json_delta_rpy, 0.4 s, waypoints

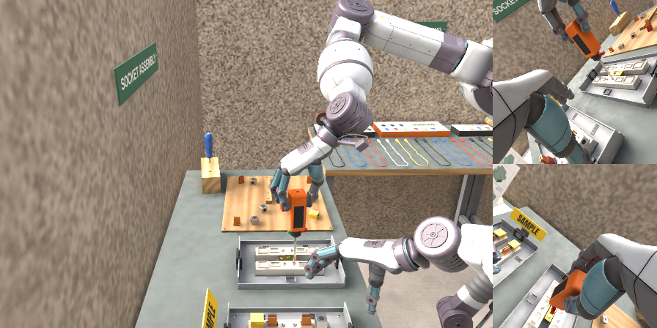R 655 157 1080, 4 -3 -100, 98 21 3, 37, tips 21 29 153, 33 86 155, 9 86 154. L 557 345 971, 31 -4 -95, -84 45 -30, 119, tips 21 14 152, 30 -130 154, 6 -130 154. Base. Camera 698 1068 1592, 9 -91 -41, -100 -9 -1

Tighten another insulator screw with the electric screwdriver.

{"right": {"position": {"x": 0.0, "y": 0.0, "z": -4.0}, "grip": 0.18, "thumb": {"thumb_x": -0.5, "thumb_y": 20.0, "thumb_z": -5.1}, "index": {"index_x": -0.7, "index_y": -8.8, "index_z": -1.9}, "middle": {"middle_x": -0.3, "middle_y": -10.1, "middle_z": -3.5}}, "left": {"position": {"x": -0.3, "y": 0.2, "z": 0.1}, "index": {"index_x": 0.0, "index_y": 0.1, "index_z": 0.0}, "middle": {"middle_x": 0.0, "middle_y": 0.1, "middle_z": 0.0}}, "base": {"forward": 0.6, "left": -0.6, "turn_left": 0.0}}
